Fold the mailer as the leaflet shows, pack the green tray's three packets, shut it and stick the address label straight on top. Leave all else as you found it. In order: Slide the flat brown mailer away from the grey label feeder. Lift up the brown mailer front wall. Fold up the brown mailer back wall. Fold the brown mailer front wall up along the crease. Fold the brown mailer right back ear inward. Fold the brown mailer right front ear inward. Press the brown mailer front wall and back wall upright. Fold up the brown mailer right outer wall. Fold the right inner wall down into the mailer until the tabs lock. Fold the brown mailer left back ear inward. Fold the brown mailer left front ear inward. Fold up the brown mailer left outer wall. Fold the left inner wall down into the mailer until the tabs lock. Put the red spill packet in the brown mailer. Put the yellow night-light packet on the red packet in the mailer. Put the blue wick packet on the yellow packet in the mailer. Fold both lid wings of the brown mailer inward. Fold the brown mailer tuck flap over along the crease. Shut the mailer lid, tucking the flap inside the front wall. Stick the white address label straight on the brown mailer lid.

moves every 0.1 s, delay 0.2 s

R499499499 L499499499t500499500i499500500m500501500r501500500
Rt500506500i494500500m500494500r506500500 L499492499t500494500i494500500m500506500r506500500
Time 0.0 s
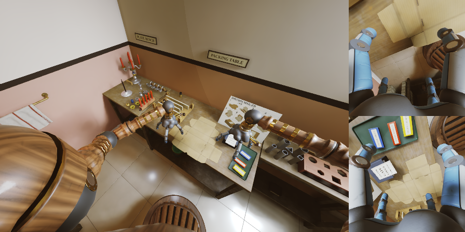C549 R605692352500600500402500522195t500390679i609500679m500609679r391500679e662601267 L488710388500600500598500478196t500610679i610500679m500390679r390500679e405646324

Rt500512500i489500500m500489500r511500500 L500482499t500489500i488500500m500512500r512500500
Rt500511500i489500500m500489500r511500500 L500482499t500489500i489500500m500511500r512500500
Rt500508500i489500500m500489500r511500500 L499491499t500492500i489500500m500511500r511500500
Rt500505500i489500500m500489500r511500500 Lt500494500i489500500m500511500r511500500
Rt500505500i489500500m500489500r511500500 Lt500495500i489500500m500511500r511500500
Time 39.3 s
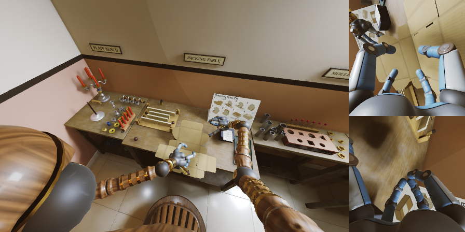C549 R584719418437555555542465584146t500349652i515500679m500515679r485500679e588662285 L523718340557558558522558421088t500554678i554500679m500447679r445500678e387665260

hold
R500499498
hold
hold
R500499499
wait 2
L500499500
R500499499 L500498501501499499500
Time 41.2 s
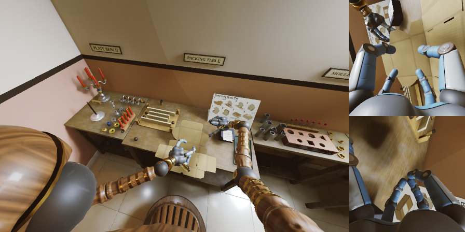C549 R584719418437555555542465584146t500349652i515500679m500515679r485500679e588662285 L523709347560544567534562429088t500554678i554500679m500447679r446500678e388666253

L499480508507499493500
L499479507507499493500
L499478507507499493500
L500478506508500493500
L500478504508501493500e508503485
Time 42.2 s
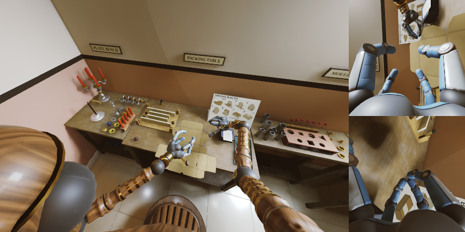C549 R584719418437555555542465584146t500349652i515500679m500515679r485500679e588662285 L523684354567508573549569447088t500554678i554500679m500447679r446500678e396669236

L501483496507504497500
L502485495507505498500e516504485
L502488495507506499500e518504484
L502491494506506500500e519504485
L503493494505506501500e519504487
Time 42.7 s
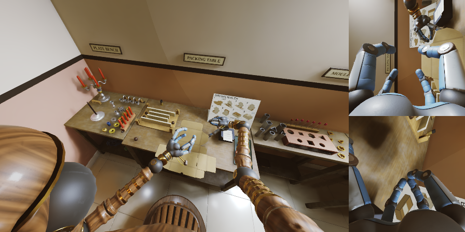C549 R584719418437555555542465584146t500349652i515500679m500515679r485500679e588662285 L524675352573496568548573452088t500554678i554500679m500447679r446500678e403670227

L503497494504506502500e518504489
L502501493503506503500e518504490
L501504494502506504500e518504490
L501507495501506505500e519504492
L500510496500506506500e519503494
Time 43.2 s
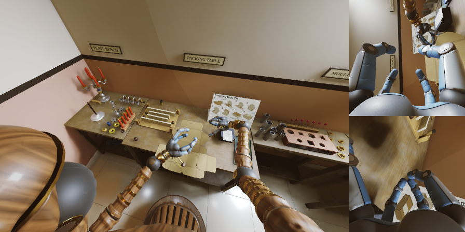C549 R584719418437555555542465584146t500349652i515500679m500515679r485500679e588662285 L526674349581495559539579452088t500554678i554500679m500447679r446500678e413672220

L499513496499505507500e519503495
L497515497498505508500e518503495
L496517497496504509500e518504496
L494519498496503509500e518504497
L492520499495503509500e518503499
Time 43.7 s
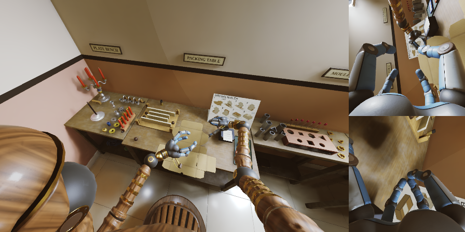C549 R584719418437555555542465584146t500349652i515500679m500515679r485500679e588662285 L525683347586509551523581447088t500554678i554500679m500447679r446500678e423673216

L490521500494503509500e517503500
L488522501494501509500e517503501
L487522500493501509500e516503501
L486521500493500509500e515503502
L485521501493500510500e514502502
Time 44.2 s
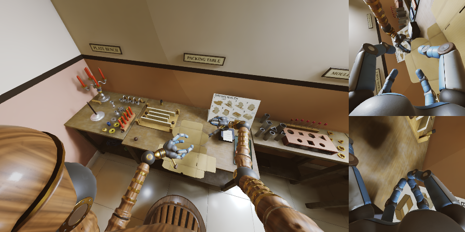C549 R584719418437555555542465584146t500349652i515500679m500515679r485500679e588662285 L519696347584528546508577437088t500554678i554500679m500447679r446500678e431675214

L485520500493499509500e513502503
L484518500493499508500e512502503
L483517500493499508500e511503504
L483516500493498507500e511502504
L484515499493498507500e510502504
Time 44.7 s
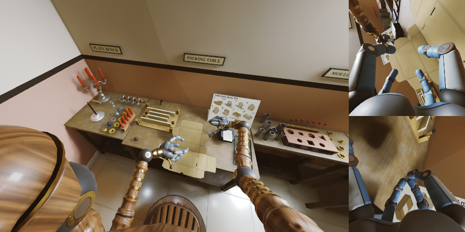C549 R584719418437555555542465584146t500349652i515500679m500515679r485500679e588662285 L511708348578547542498569427088t500554678i554500679m500447679r446500678e438675215

L485513499494498506500e508502504
L486511499495498505500e507502504
L488510499495498505500e506502504
L489508499496498505500e505502504
L491506499496498504500e504501504
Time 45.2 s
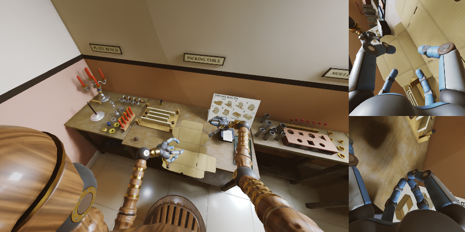C549 R584719418437555555542465584146t500349652i515500679m500515679r485500679e588662285 L502715347571559539494560420088t500554678i554500679m500447679r446500678e442676216

L492505499497499502500e504501504
L494503499498499502500
L496502499
hold
hold
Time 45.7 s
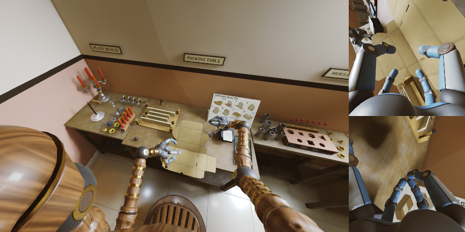C549 R584719418437555555542465584146t500349652i515500679m500515679r485500679e588662285 L499718347567564538494555417088t500554678i554500679m500447679r446500678e444676216

L491503505499508501500
L482506511499515502500
L478507514499518502500
L478507514499518503500
L478506513499518503500
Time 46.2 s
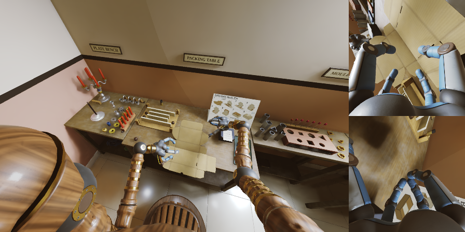C549 R584719418437555555542465584146t500349652i515500679m500515679r485500679e588662285 L493721350571566525477554419088t500554678i554500679m500447679r446500678e443680229

L478507513499518503500
L479507513499518503500
L480507513499518503500
L480506513499518503500
L480507513499517503500
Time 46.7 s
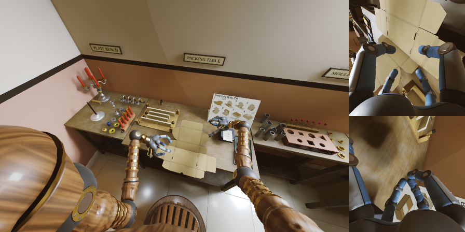C549 R584719418437555555542465584146t500349652i515500679m500515679r485500679e588662284 L481725356572569499449552431088t500554678i554500679m500447679r446500678e443682254

L484512510500513503500
L490516506500509502500
L496518502500505502500
L500517500
L502514500500499501500
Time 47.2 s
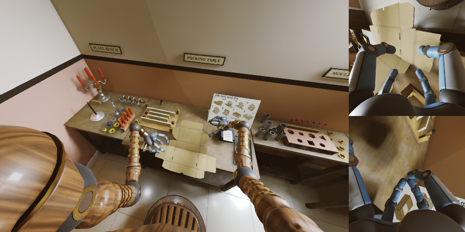C549 R584719418437555555542465584146t500349652i515500679m500515679r485500679e588662284 L474733360568571483434549444088t500554678i554500679m500447679r446500678e444681269

L503510503500498500500
L504510502t500502501
L505512500t500504502r499503501
L505511499t500506503
Lt500509504r497506502
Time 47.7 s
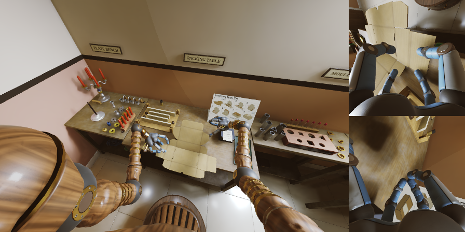C548 R584719418437555555542465584146t500349652i515500679m500515679r485500679e588662285 L475737362567572483434548442081t500547676i554500679m500447679r449495677e444680272

Lt500511504r496507502
Lt500513505r495507503
Lt500514505r494508503
Lt500515505r493509503
R494499497498501501500 L504510498501499498500t500516504r493510502
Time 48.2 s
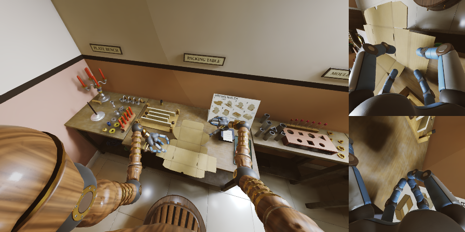C548 R584719419437555555542465584146t500349652i515500679m500515679r485500679e588662286 L475737363566573483433547442081t500547677i554500679m500447679r450495678e445680272

R484499493496502503500 L504511498501498497500t500517504r492511502
R476500489495503505500 L503511498501497497500t500518504r491512502
R473501485494503507500 L503511498501496497500t500519505r490512502
R474502479493503507500 L503511498501496497500t500519505
R477506472492503507500 L503512497t500519505r488511502
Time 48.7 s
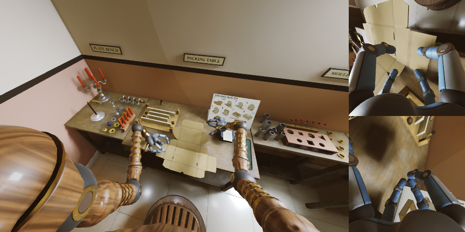C548 R575719414436555553548475584146t500349652i515500679m500515679r485500679e584666280 L475737363566574485435546440084t500550677i554500679m500447679r450498679e445681271

R477509469491501504500 Lt500519504
R474510471491498500500 Lt500520504r487510502
R468508478493497496500 Lr486510502
R461503485497496492500 Lt500520504
R457500491499497490500t500499499 Lt500520504r485509502
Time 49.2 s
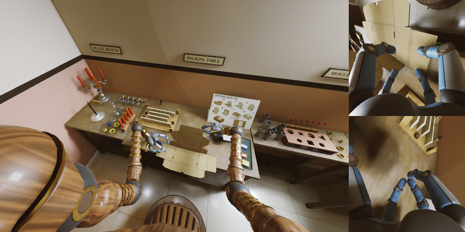C548 R561724399435561545549489586146t500350653i515500679m500515679r485500679e576673268 L475736364566574486435546439085t500551678i554500679m500447679r450500679e444681271

R456500495500497489500 Lr484509502
R456502497500497489500t500498498 Lr483509502
R457502498500497489500
R457506497500496489500 Lt500521504r482509501
R458509496500495487500t500500499 Lr481509501
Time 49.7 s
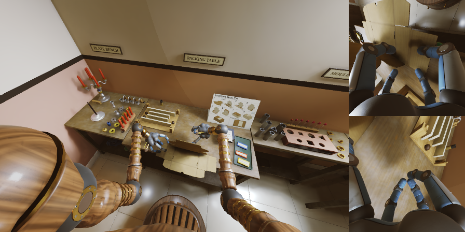C548 R538725395446574541541480589146t500349653i515500679m500515679r485500679e569676263 L475736364566574486435546440085t500551678i554500679m500447679r450500679e445681271

R463512494502495486500t500501501 Lr481509502
R472512492507495487500 Lr481508502
R483510494508496490500t500501501 Lr481507503
R491511495 Lt500520504r481507503
R502509502505503501500t500505505 Lr481507503
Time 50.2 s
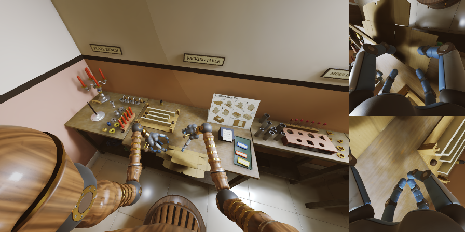C548 R523728392459583537525471593151t500345648i515500679m500515679r485500679e565676264 L475736364566574486435547440086t500552678i554500679m500447679r448501678e445681271

R515505509503508508500t500504505
R530501513503510512500 Lr480507503
R542498513504508514500t500505505
R550500509505505513500t500509509 Lr479506504
R552506505505503512500t500511510e518499499
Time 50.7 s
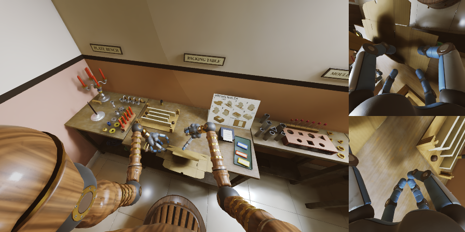C548 R533727396450578537538482591150t500345648i515500679m500515679r485500679e568675266 L476736364566574487436547440086t500552678i554500679m500447679r448501678e445681271

R552510504504500509500t500512510
R551510504505498507500t500505504 Lt500519504
R546503508505494503500t500495496 Lr478506504
R541499512506489497500 Lr478505504
R529496512505490495500t500495496
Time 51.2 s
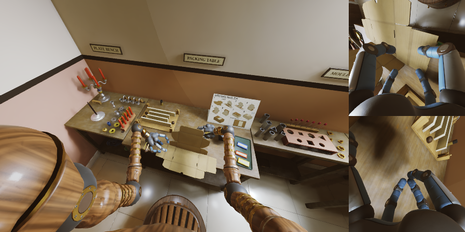C548 R558730399437567539540486590141t500354657i515500679m500515679r485500679e578671272 L475736364566574487436547439086t500552678i554500679m500447679r448501678e444681270

R513498506502495497500 Lr477505503
hold
Lr476504503
hold
Lt500518503
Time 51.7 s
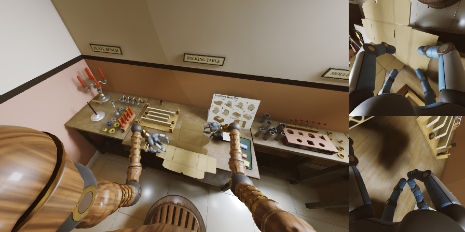C548 R566730403436568536531480593146t500349653i515500679m500515679r485500679e582667279 L475736364566574487436547439086t500552678i554500679m500447679r448501679e444681270

Lr475504503
R499500501
R499501502
Lr474504503
hold
Lr473503503
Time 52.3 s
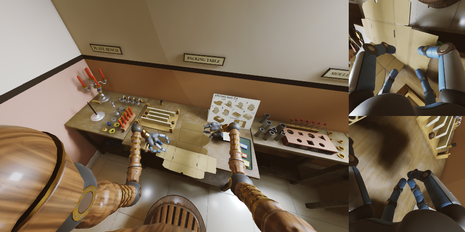C548 R566730403436568536531480593146t500349653i515500679m500515679r485500679e582667279 L475736364566574488436547439086t500552678i554500679m500447679r448501679e444681270

Rt500514512
Rt500529521
Rt500528519 Lr472503503
Rt500530515
Rt500532512
Rt500532509 Lr471503503
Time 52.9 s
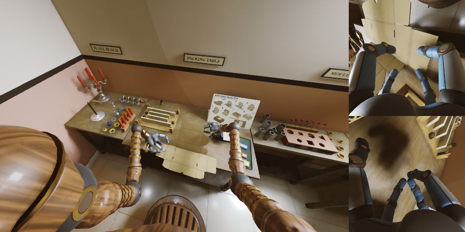C548 R566730403436568536531480593112t500383676i515500679m500515679r485500679e582667279 L475736364566574488436547439086t500552678i554500679m500447679r448500679e444681270

Rt500533506
Rt500531503
Rt500527501 Lr470503503
Rt500524500
Rt500522499 Lr470502503
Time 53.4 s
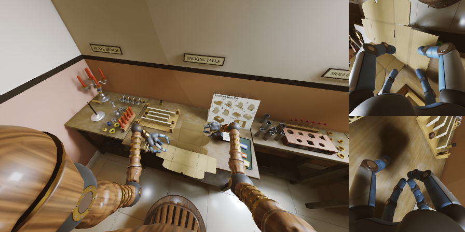C548 R566730403436568536531480593059t500436687i515500679m500515679r485500679e582667279 L475736364566574488436547439086t500552678i554500679m500447679r448500679e444681270

Rt500521498 Lr469502503
Rt500521497
R502497499t500522493
R511485496t500520494
R522472492t500511495i496500498m500496498r504500498 Lr468502502
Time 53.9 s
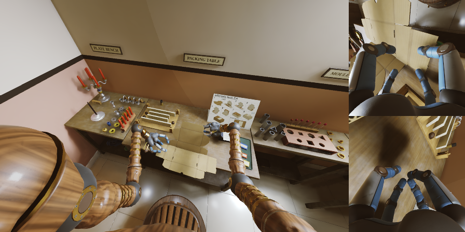C548 R566729403436568536531480593023t500472683i515500679m500515679r485500679e582667279 L475736364566574488436547439086t500552678i554500679m500447679r448500679e444681270

R527467486501498499500t500510495i489500494m500489494r511500494
R526469478502496498500t500501500i500499500m500500499r501500500
R523477466503494496500t500503499i495500497m500495497r505500497 Lr467502502
R520485456504492494500t500501500i499501499m500498499r501500499 Lr467502502
R518488451504490493500t500505498i492501496m500491496r508500496 Lr467502503
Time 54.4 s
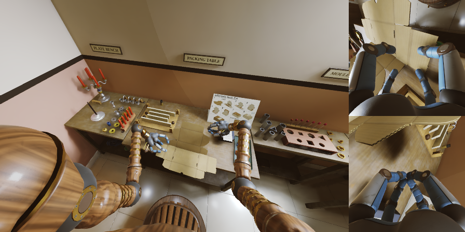C548 R580714393437570535526476594008t500485678i512499677m500512677r488500678e585670271 L475736364566574488436547439085t500551678i554500679m500447679r448500678e444681270

R515490450504490493500t500505498m500492496r508501496 Lr466502503
R509496449503489492500t500499502i504501502m500503502r496501502
R501503448503489492500
R492510449502489492500t500499501m500503501
R485516450501489491500 Lr465502502
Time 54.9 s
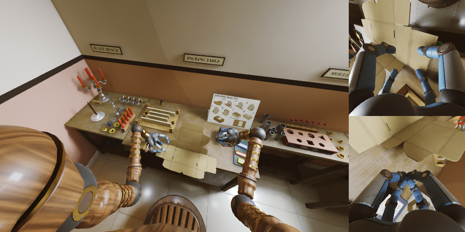C548 R587711365442576531504465594009t500485679i513500678m500514679r487500678e580678254 L475736364566574488436547440086t500551678i554500679m500447679r447500678e444681270

R482518452501489491500 Lr465502502
R481518452501489491500 Lr465502502
R481518452500489491500 Lr465502502
R481518452500490491500 Lr465502502
R482519452501490491500 Lr465502502
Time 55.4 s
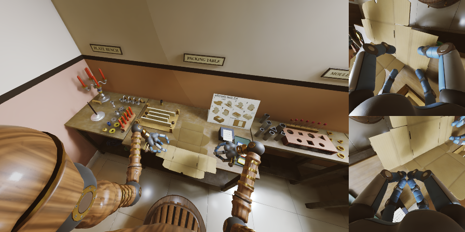C548 R579720338451584523480463591010t500485679i515500679m500515679r485500679e566682232 L475736364566574488436547440085t500551678i554500679m500447679r447500678e445681270

R482519452501490491500 Lr465502502
R483520455501491492500 Lr465502502
R485522460501492493500 Lr465502502
R489528472500494496500 L502511498r465502502
R494532485499497498500e496497482 L501510498r465503502
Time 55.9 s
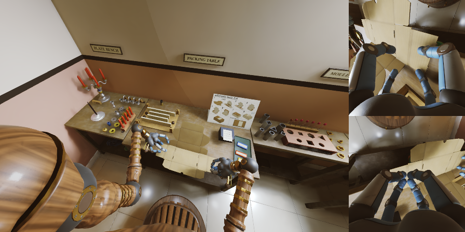C548 R571731313461590518459465584010t500485679i515500679m500515679r485500679e551680209 L475736364566574488436548440085t500551678i554500679m500447679r447500678e445681271

R499529496e503499493 L500508498r467503502
R502522504 L499506498r467504503
R503511509500499500500 Lr469504503
R503503510 Lr471504502
R503500510500498499500 Lt500514502r472505502
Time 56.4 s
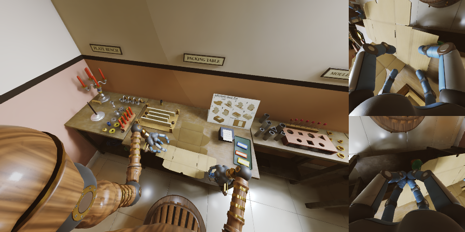C548 R570744310462591516456466583010t500485679i515500679m500515679r486500678e551680206 L475736364567573488437548440089t500555679i554500679m500447679r442499680e444681270

R504500510 Lr473505502
R504500511500498500500 Lt500513502r475505502
R504500511500498500500r498501501 Lt500512502r476506502
Rr497502501 Lr477506501
R500500502r497502502 Lt500511501r478506501
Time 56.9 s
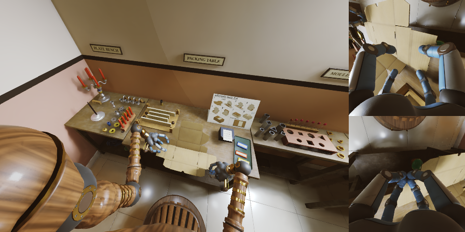C548 R573744316462591515453467582010t500485679i515500679m500515679r487499678e555681212 L474735364568573489437549440089t500555679i554500679m500447679r441498680e444681270

Rr496502502 Lt500510501r480507501
Lt500501500i497500499m500503499r499503500
R499499499r496502502 L500507498t500492499i489500498m500511498r513502498
R498492494 L498499498t500482495i475500492m500525492r528502492
R497484487501499501500 L497488500500501499500t500473491i463500485m500537485r541503484
R495481483503500504500r501500499 L497480499501501501500t500473489i465500483m500535483r538501482
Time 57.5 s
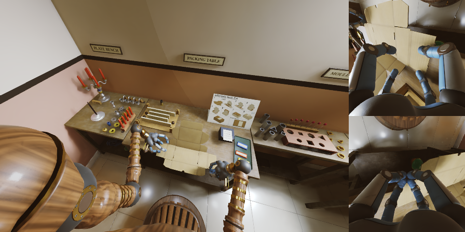C548 R573743316462591515453467582010t500485679i515500679m500515679r484501680e555681211 L474736363567573488437548439076t500549678i547500677m500454677r448499678e444681269

R493482482504501506500r502499499 L499481497501501505500t500481492i476500489m500524489r525500489
R492486485505500508500 L504489495502501511500t500515510i521500514m500479514r479500514
R492491489506500510500e496497488 L509497494503501515500t500515512i522499517m500479517r478500517
R491494491507501511500e499497485 L512502493504502517500t500506509i512499512m500488512r488500512
R490495491507501510500e497496485 L512503493504502518500t500492502i495499503m500505503r506500503
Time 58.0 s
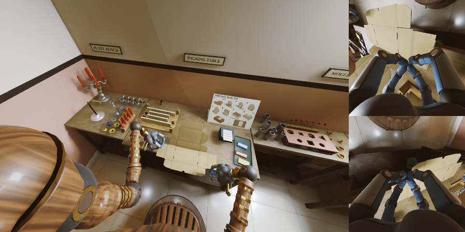C548 R569734308453586521457457579010t500485679i515500679m500515679r485500679e551679202 L474729362558580489431542441033t500530675i522501672m500478672r476500673e445681266

R493498494505501506500e497497491 L509501495503501512500t500488500i489500500m500511500r511500500
R498500497502500502500 Lt500487500i488500500m500513500r513500500
R499500499 Lt500489500i495500500m500506500r511500500
Lt500494500i495500500m500506500r506500500
R500500499 L500499499500500500500t500493496i489500495m500512494r511500494
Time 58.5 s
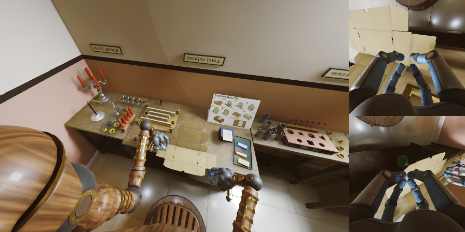C548 R566732306444578528463446576010t500485679i515500679m500515679r485500679e549678198 L478730360540591492422529444020t500520679i520500679m500481679r480500680e446682264

L500499499t500498500i497500500m500503500r502500500
L499500499500500499500t500495497i494500496m500507496r508500496
R499499499 L499501499500500500500t500489494i486500491m500515491r516500491
R493498496503501503500e500497490 L507502497502500507500t500502501i501500501m500497501r498500501
R486499493507501507500e499494480 L516503494503501513500t500503502
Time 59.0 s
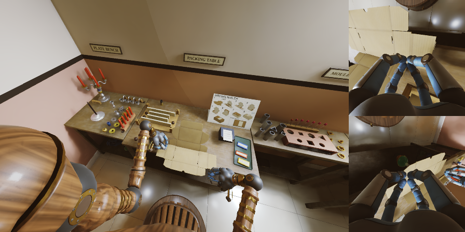C548 R566732305444578528463446576010t500485679i515500679m500515679r485500679e549678198 L477730360541591491423530444004t500512677i512500677m500489677r489500677e446682263

R481502492509502508500e495492476 L521502493503501512500
R478505493510502507500e495491473 L522501494503501508500
R474507494511503506500e495489472 L521501495501500504500
R471510495511503505500 L521501496500500502500
R469512495511503505500 L521501497
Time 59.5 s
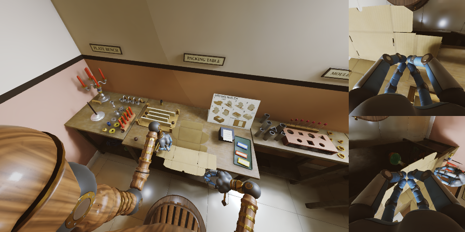C548 R556733303437566540472432568010t500485679i515500679m500515679r485500679e548673184 L486732358524597495418518446010t500514679i514500678m500485678r486500679e448682262

R468512496511503504500e493488477 L521502497
R468513495511504504500e499488476 L521502497
R469513495511504504500 L521501497
R469513498511504504500 L521502497
R469514501511504503500 L519503499
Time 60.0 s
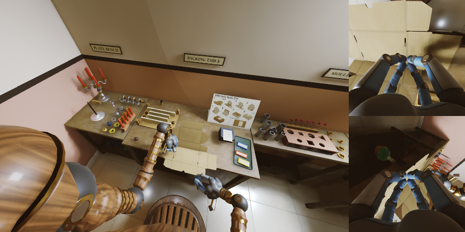C548 R539739301434551555482418555010t500485679i515500679m500515679r485500679e544667173 L498733357523597494418517446010t500515679i514500678m500485678r486500679e450681264

R469514504511504502500e502497495 L517506502
R471513508511504502500e505500499 L515508504
R474514512511504501500e497504508 L513510505
R477514515511504501500e497506512 L510510506
R477513517510505500500e501508514 L508511505
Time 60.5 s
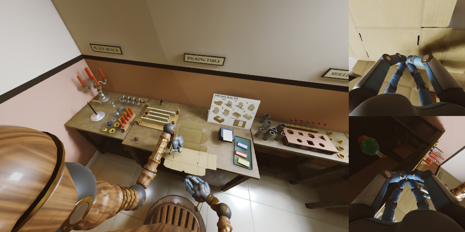C548 R523746304436534569491408537010t500485679i515500679m500515679r485500679e542666172 L508737358523597494418516446010t500515679i514500678m500485678r486500679e452681268

R478512518510505500500e500508516 L506514503
R479512518510504500500e503510519 L504515500
R481511517508504500500e506510519 L502515499
R489507510504503500500e504506511 L502515498t500503502
Lt500505504r496501503
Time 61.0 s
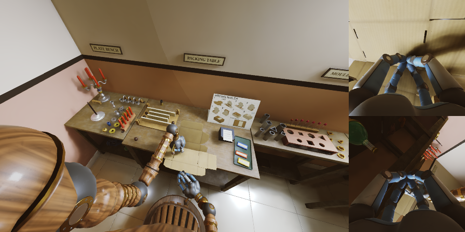C548 R511753314442519579494402519010t500485679i515500679m500515679r485500679e544671182 L512742361523597495418517446007t500511677i514500678m500485678r488499677e453680271

Lt500507505r495502504
R500500501 Lt500508505r494503504
Lt500510505r493504504
Rm499501501 Lt500511506r492504505
R501500501 Lt500511506r491504505
Lt500512507r490504505
Lt500513507
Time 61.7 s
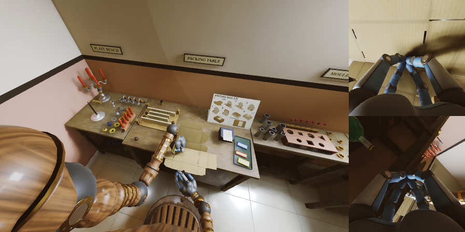C548 R509754316443517580495402517010t500485679i515500679m501514679r485500679e544671184 L512742362523597495418517446007t500511676i514500678m501484679r489499677e453681271

Lt500514508r489504506
Rm498501501 Lt500515508r488505506
hold
R501500501500500500500m497501500 Lt500516508r487505506
Re509501498 Lt500517508
Re514502498 Lt500518509r486505507
R500499501m497502501e513502498 Lt500518509r485505507
Re511501498 Lt500519509
R502495505499500499500 Lr485504507
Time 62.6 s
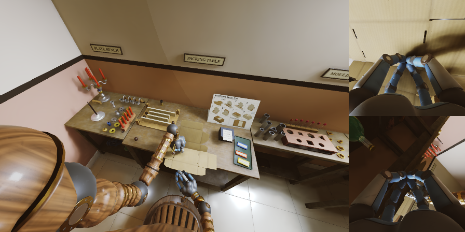C548 R509754316443517580495402517009t500485679i515500679m500514678r485500679e548672183 L512742362523597495418517446008t500512677i515500678m500485679r488500678e453681271

R504487512498499498500 Lt500519508r485504507
R504480513495499497500m496504502e518498490 Lt500520508r484504507
R503475511492500495500m494508504e526496485 Lt500520509
R501473510491501493500m492511505e530495485 Lt500520509r483503507
R500477510492502493500m492512505
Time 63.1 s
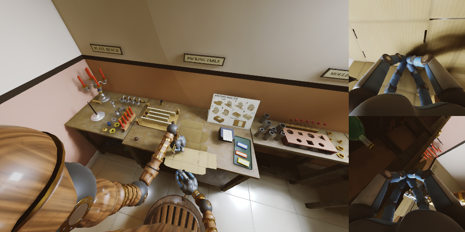C548 R510748318443524578490403522003t500485679i517499680m504508675r485500679e557671178 L512742363523597496418517446009t500513678i515500678m500485679r487501678e453681272

R501483511493502493500m493511505e519499497
R500485511494502494500i499500500e508500499 Lr482503508
R500485511495502494500e496500500 Lt500521509
R501486511494502492500m499507503e480499500 Lr481502508
R502487513493502491500m500505502r500501500
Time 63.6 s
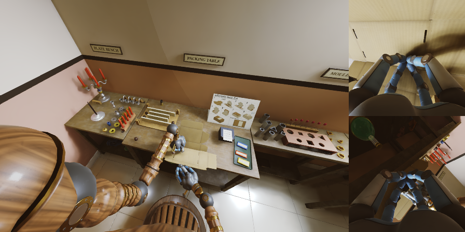C548 R511738323449540576479409535011t500485679i515500679m497516679r485499679e564669175 L512741362523597496417517446009t500513678i515500678m500485679r487501678e453680271

R503487515493503490500m501504502r499502500e465500506
R504489519493504489500r499503500e469503512 Lr480502508
R506491524493505487500m501502501r498503501e475507520
R508497527493505487500m501501500r497503501e485510526 Lr479501508
R510502528494504488500m500501500e497512531
